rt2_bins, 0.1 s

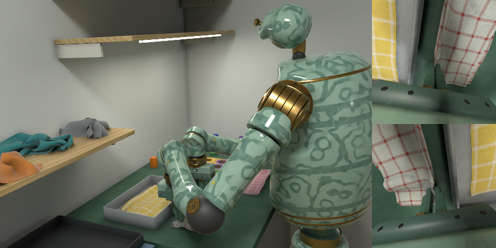R 402 25 14, -5 0 -100, 100 0 -5, 8. L 401 191 14, -5 -1 -100, -100 0 5, 2. Base. Camera -107 1129 579, 43 -87 -24, -90 -43 -5

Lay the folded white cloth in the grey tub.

0 128 128 129 128 128 128 239 128 128 129 128 128 128 255 128 128 128
